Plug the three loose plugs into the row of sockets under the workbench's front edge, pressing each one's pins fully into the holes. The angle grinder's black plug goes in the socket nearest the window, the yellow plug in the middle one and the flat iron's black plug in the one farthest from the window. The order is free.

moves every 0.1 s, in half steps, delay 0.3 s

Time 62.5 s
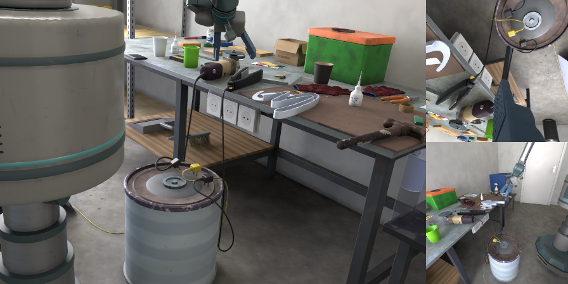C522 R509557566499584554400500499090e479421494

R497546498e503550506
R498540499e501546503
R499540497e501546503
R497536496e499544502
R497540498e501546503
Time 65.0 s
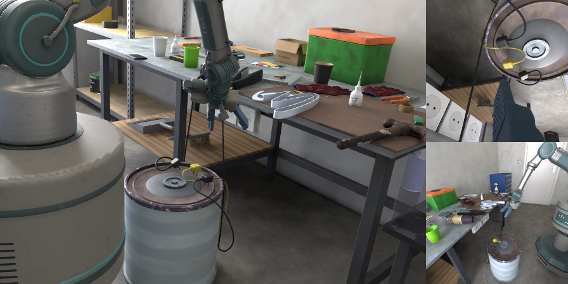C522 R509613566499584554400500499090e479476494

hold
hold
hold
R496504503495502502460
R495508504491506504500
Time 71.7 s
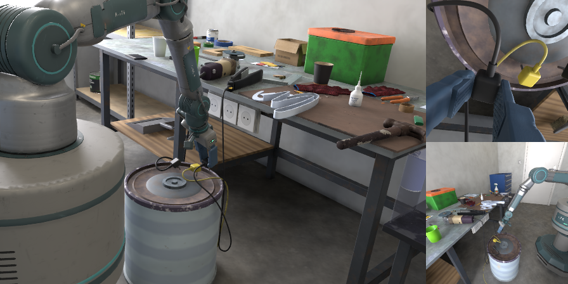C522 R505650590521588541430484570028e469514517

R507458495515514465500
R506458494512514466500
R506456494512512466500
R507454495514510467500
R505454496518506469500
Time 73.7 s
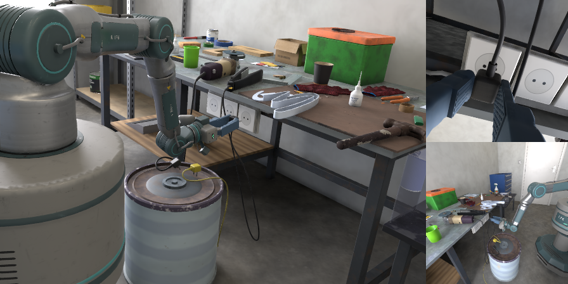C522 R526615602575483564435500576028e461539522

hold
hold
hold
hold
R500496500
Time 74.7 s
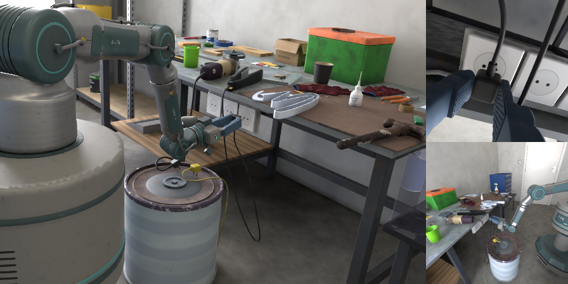C522 R528614603575480563435501576028e462544522

hold
hold
hold
hold
hold
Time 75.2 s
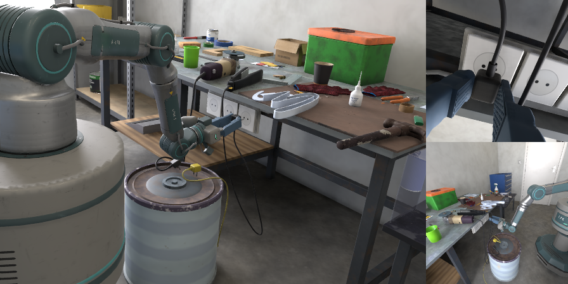C522 R528614603575480563435501576028e462544522

hold
hold
hold
hold
hold
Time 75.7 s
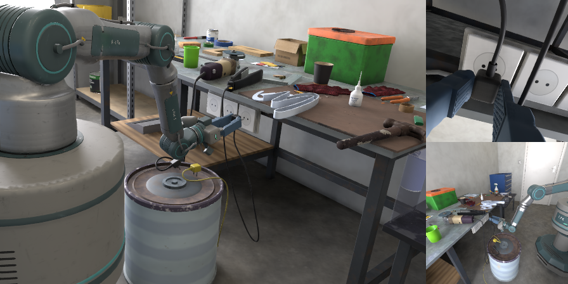C522 R528614603575480563435501576028e462544522

hold
hold
hold
R504498500
R510500503503502499500
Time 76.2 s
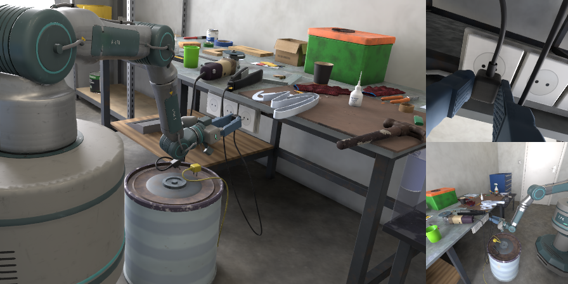C522 R528614603575480563435501576028e462544522

R510500506
R508498507
R506494506
R507496504
R508496507
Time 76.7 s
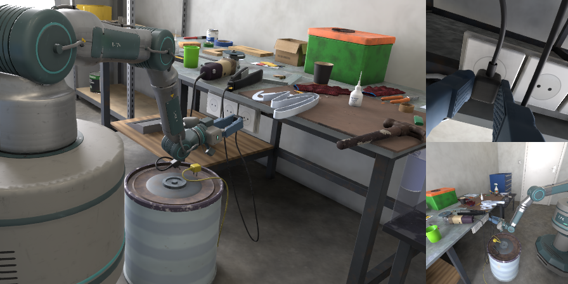C522 R530615605575479563436500577028e463546521

R508496507
R511496509
R515498511
R517498514
R521498516
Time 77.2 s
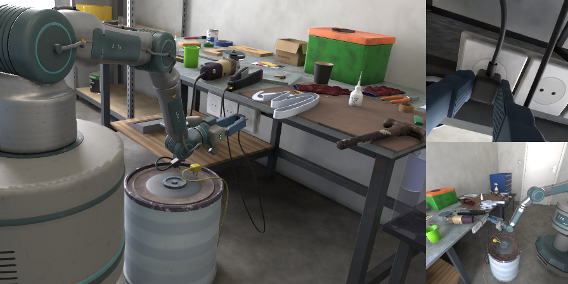C522 R532615607575478562436500577028e464548520

R523498517
R523498520
R519498515
R517498514
R511498509
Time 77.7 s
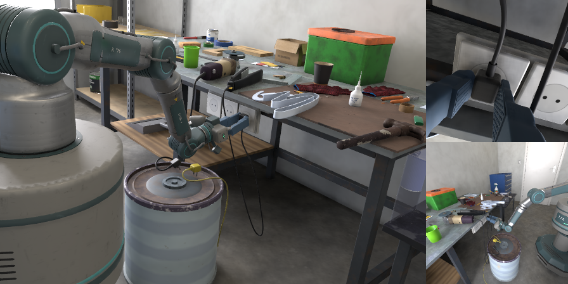C522 R535615609575478562437500577028e464552520

R505498503
R499498497
R497498494
R495498493
hold
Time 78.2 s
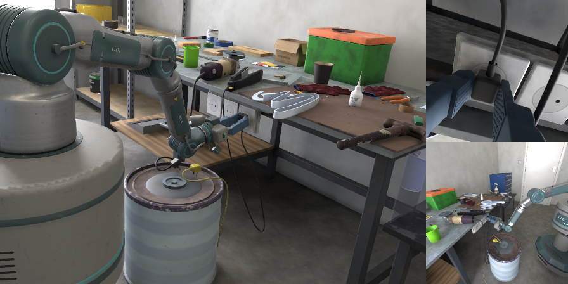C522 R535615609575478562437500577028e464551520

hold
hold
hold
hold
R494498494500502500521
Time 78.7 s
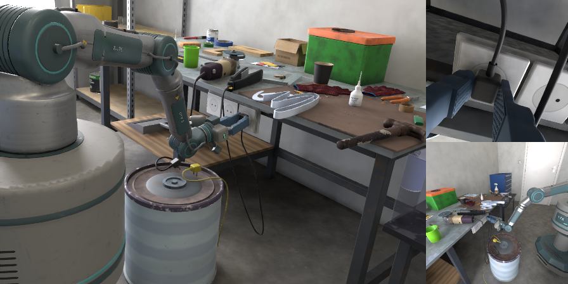C522 R535615609575478563436500577028e465550520

hold
hold
hold
hold
R497498496
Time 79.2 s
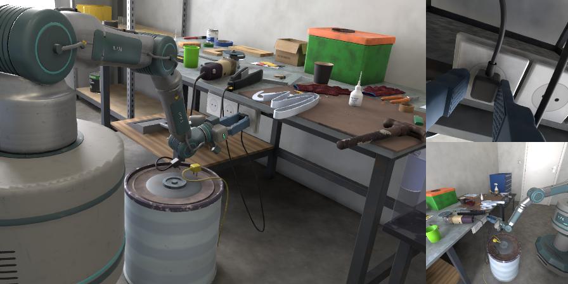C522 R534615609575479562436500577045e464550520

R496498495
R489498491
R479496484499500502500
R467498477497500505500
R459502470493500508500
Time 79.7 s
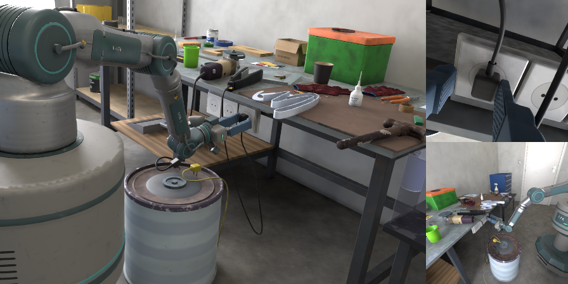C522 R534615608575479562436500577049e464550520

R455508466489500512500
R454514463486502517500
R455518470483502523500
R459522479479502525500
R466526490476502526500
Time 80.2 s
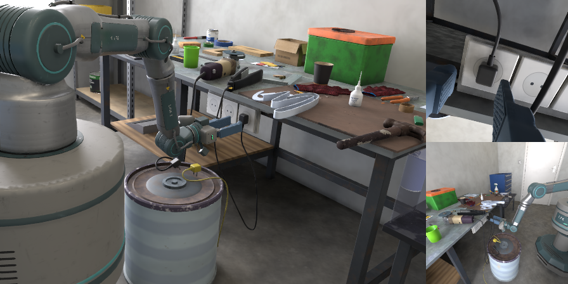C522 R523617600577491564436500577049e460536523

R470530501476502528500
R473530508477502529500
R474528510477502529500
R475528511476502528500
R475528511476502528500
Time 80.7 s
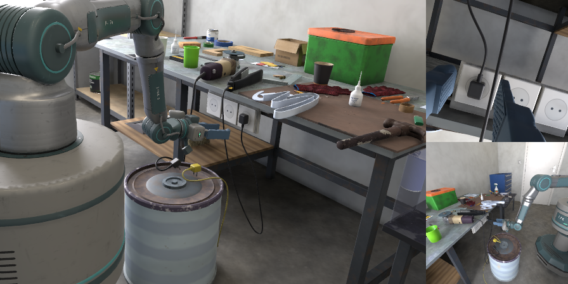C522 R514625598576520562437500578049e455525525

R473526512480498528500
R471528511483494530500
R473526512487490532500
R474524513491486532500
R475524511493482533500
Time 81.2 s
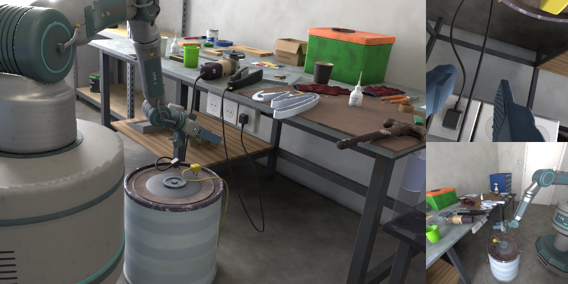C522 R507634602565552554437499577049e452516524

R475522511493480533500
R475518509491482532500
R476518507487484532500
R481516505484490528500
R485514503485496523500
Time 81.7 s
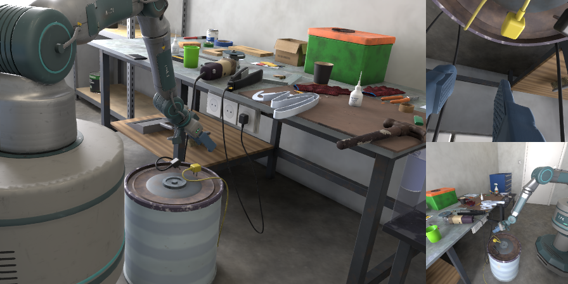C522 R500641606539572557428484568049e458513522

R484512505488500521500
R487512502484504521500
R487516499479508521500
R483516502474508518500
R481516505471504511500
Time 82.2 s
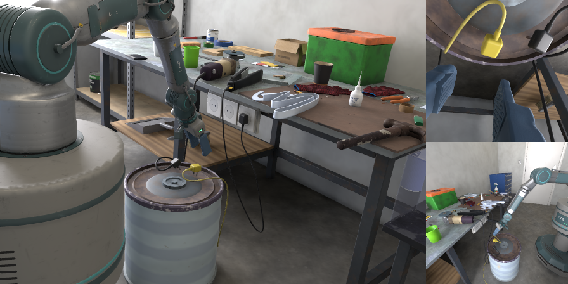C522 R495646607519586548431477568049e461516521

R483514502470504501500
R487514499471506491500
R493510501476506486500
R495506502485506489500
R496502500492504493500
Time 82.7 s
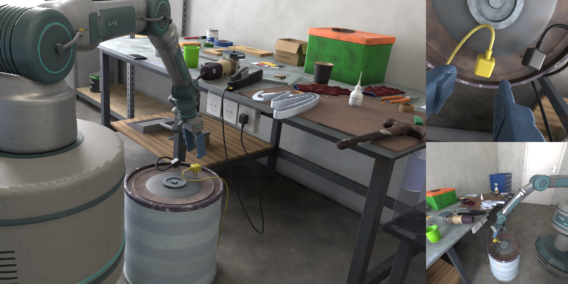C522 R492651608514596525436489576049e459525523

R497498498497502496500
hold
hold
R498498499
hold
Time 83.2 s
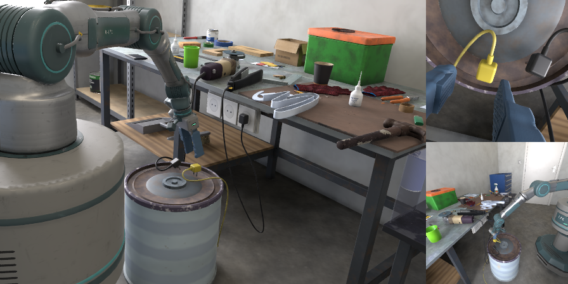C522 R491652608521597514439502579049e454534525

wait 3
R499496497
hold
hold
R499496497
hold
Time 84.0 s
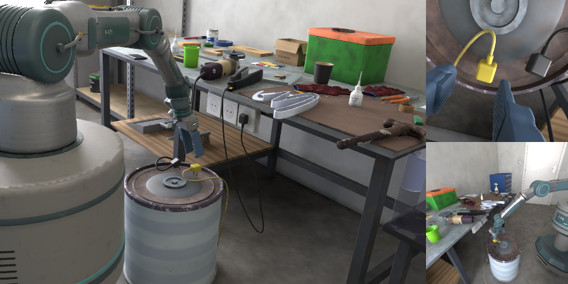C522 R491653608521597514439502579049e454534525

R499498497
R503506499501500503500
R504518500
R508532502501498503500
R510538503503498502500
R511538501
R508532502502500501500
